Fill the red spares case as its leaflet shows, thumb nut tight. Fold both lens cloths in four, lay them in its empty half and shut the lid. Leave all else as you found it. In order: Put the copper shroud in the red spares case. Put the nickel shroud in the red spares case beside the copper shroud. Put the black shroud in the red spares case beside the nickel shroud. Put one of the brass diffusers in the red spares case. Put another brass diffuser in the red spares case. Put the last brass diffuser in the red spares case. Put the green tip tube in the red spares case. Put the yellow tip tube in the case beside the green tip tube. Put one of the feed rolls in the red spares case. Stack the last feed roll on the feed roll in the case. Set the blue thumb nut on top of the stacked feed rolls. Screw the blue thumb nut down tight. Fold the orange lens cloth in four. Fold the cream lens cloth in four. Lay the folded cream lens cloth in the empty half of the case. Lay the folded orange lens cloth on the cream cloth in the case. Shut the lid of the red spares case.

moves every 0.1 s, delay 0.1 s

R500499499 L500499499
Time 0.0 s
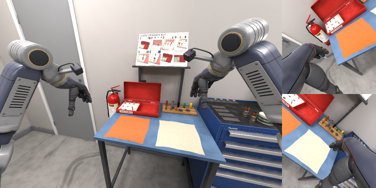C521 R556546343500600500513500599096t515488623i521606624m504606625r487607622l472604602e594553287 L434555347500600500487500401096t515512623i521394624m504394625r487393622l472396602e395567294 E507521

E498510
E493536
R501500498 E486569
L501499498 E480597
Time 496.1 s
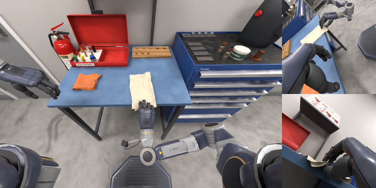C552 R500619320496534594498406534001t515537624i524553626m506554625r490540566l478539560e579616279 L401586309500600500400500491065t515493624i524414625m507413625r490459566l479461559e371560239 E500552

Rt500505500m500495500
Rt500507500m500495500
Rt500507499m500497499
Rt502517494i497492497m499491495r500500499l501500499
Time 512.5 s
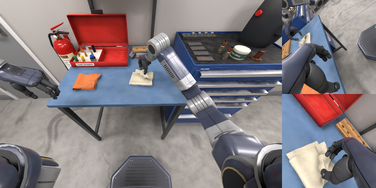C552 R502603371500600500463500593036t516522624i523573625m507573625r490540565l478539559e561594304 L401585308500600500400500491065t515493624i524414625m507413625r490459566l479461559e371560238 E500552

R504502507500484500500
R504502507501484500500
R504502507501484501500
R504502507500484501500
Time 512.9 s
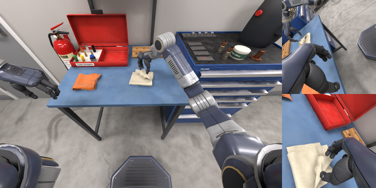C552 R503605375500600500441500581042t515518625i524575625m507576625r490540566l478539559e563594304 L401585308500600500400500491065t515493624i524414625m507413625r490459566l479461559e371560238 E500552

R504502507500484500500
R504503507500485500500
R504502507500485500500
R504502506500484500500
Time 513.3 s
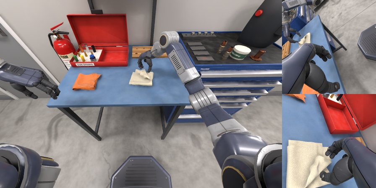C552 R505606378500600500424500565042t515518625i524575625m507576625r490540566l478539559e563591305 L401585308500600500400500491065t515493624i524414625m507413625r490459566l479461559e371560238 E500552

R504502506501484501500
R504502507501484501500
R504503507500485500500
R502505504500491500500
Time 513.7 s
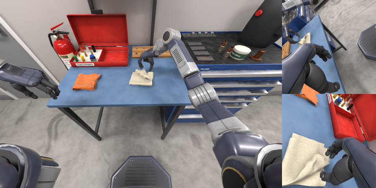C552 R506607382499600500410499545042t515518625i524575625m507576625r490540566l478539559e561586308 L401585308500600500400500491065t515493624i524414625m507413625r490459566l479461559e371560238 E500552

R501508501500497500500
R501510500
R501510500
R501510500
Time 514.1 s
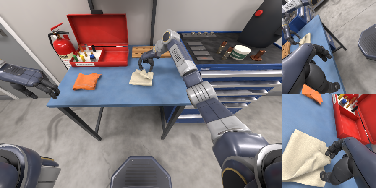C552 R506612383500600499408500540042t515518625i524575625m507576625r490540566l478539559e559585308 L401585308500600500400500491065t515493624i524414625m507413625r490459566l479461559e371560238 E500552

R501509500
R501509500
R501508500
R501505500
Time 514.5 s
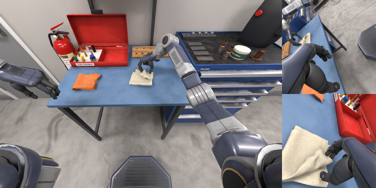C552 R506616383500600500408500540042t515518625i524575625m507576625r490540566l478539559e559587308 L401585308500600500400500491065t515493624i524414625m507413625r490459566l479461559e371560238 E500552

hold
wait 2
Rt500507500i500495500m500495500
hold
Rt500506500i500495500m500495500
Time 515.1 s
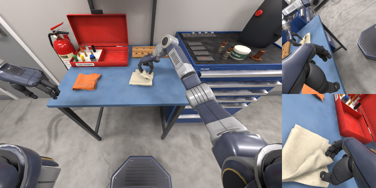C552 R506616384500600500408500540036t515521625i524573625m507573626r490540566l478539559e559587308 L401585308500600500400500491065t515493624i524414625m507413625r490459566l479461559e371560238 E500552

Rt500505500i500495500m500495500
Rt500505500i500495500m500495500
Rt500505500i500495500m500494500
Rt500505500i500495500m500494500
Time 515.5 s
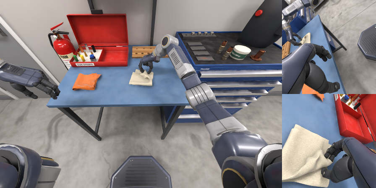C552 R506616384500600500408500540025t515527625i524567625m507568626r490540566l478539559e559587308 L401585308500600500400500491065t515493624i524414625m507413625r490459566l479461559e371560238 E500552

Rt500505500i500495500m500494500
Rt500505500i500495500m500494500
Rt500505500i500495500m500494500
Rt500505500i500495500m500494500
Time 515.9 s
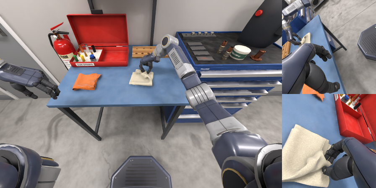C552 R506616384500600500408500540011t515534625i524560625m507559626r490540566l478539559e559587308 L401585308500600500400500491065t515493624i524414625m507413625r490459566l479461559e371560238 E500552

Rt500505500i500495500m500494500
Rt500506500i500494500m500494500
Rt500506500i500494500m500494500
Rt500507499i500494499m500493499
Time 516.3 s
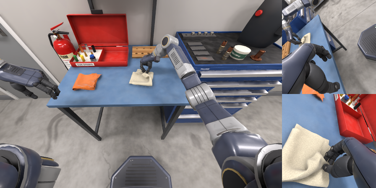C552 R506616384500600500408500540000t515539625i524555626m507553626r490540566l478539559e559587308 L401585308500600500400500491065t515493624i524414625m507413625r490459566l479461559e371560238 E500552

Rt500508499i499493499
Rt500510497m499494497
Rt502522492i497491497m498489494r500500498l501500498
Rt503532486i495486494m497484490r500500497
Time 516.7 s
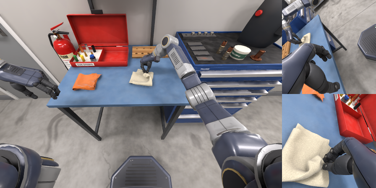C552 R506616384500600500408500540000t515539626i524551626m507551627r490540566l478539559e559587308 L401585308500600500400500491065t515493624i524414625m507413625r490459566l479461559e371560238 E500552

Rt504534484i495485493m497483489l501500497
Rm497483490r500500497
Rr500500497l501500498
Rl500500498
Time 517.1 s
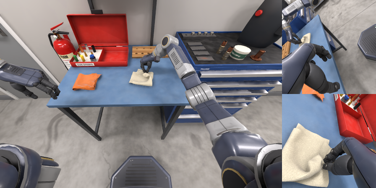C552 R506616384500600500408500540000t515540626i522551626m507551627r490540562l479539556e559587308 L401585308500600500400500491065t515493624i524414625m507413625r490459566l479461559e371560238 E500552

Rr500500497l500500498
Rl500500498
Rr500501497l500501498
Rl500501498
R501498498l500501498
R500494497r500501499
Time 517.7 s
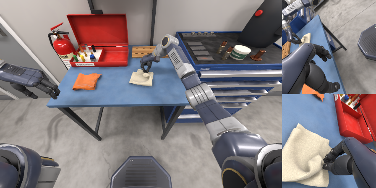C552 R506616384500600500408500540000t515540626i522551626m507551627r490541558l478540552e559587308 L401585308500600500400500491065t515493624i524414625m507413625r490459566l479461559e371560238 E500552

R500491496l500501499
R501489496r499501499
R501489495r499501499
R501490495
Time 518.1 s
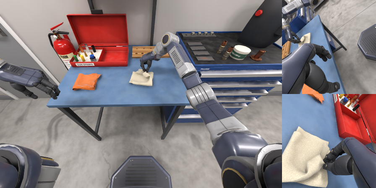C552 R506612382500600500408500540000t515540626i522551626m507551627r490542556l478542551e559586308 L401585308500600500400500491065t515493624i524414625m507413625r490459566l479461559e371560238 E500552

R500490494r500501499e504496501
R500488491
R500487488
R499488487
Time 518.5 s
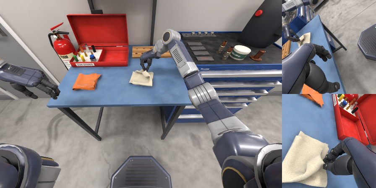C552 R506608379500600500408500540000t515540626i522551626m507551627r490543556l478542551e561586308 L401585308500600500400500491065t515493624i524414625m507413625r490459566l479461559e371560238 E500552

R499488487
R499488487
R499489487
R499491485
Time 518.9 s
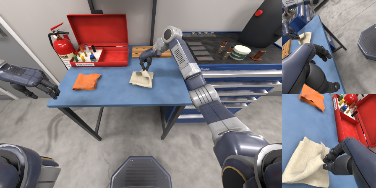C552 R505603374500600500408500540000t515540626i522551626m507551627r490543556l478542551e563587307 L401585308500600500400500491065t515493624i524414625m507413625r490459566l479461559e371560238 E500552

R499492484
R499492484
R499493484
R498493484
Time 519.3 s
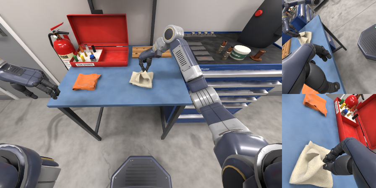C552 R504600367500600500408500540000t515540626i522551626m507551627r490543556l478542551e565590305 L401585308500600500400500491065t515493624i524414625m507413625r490459566l479461559e371560238 E500552

R498494484
R499497485
R499499486
R499499487
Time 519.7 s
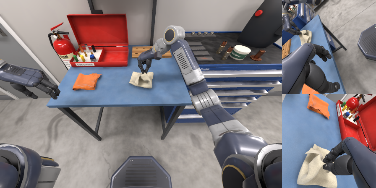C552 R503598361500600500408500540000t515540626i522551626m507551627r490543556l478542551e566592304 L401585308500600500400500491065t515493624i524414625m507413625r490459566l479461559e371560238 E500552

R499499487
R500500486
R500500489
hold
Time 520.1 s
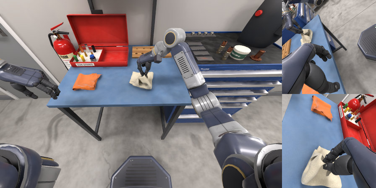C552 R502598356500600500408500540000t515540626i522551626m507551627r490543556l478542551e566595303 L401585308500600500400500491065t515493624i524414625m507413625r490459566l479461559e371560238 E500552

R500499498
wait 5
R501500499
hold
hold
hold
R502501505
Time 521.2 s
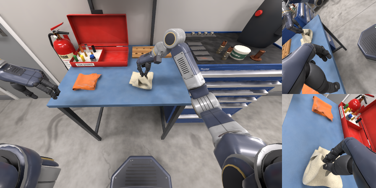C552 R502598356500600500408500540000t515540626i522551626m507551627r490543556l478542551e566595303 L401585308500600500400500491065t515493624i524414625m507413625r490459566l479461559e371560238 E500552

R503502511
R503502514
R503502514
R504502514
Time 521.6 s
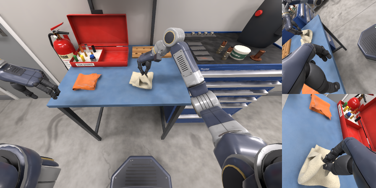C552 R503599361500600499408500540000t515540626i522551626m507551627r490543556l478542551e566593304 L401585308500600500400500491065t515493624i524414625m507413625r490459566l479461559e371560238 E500552

R504503513
R503505512
R502508511
R502509511
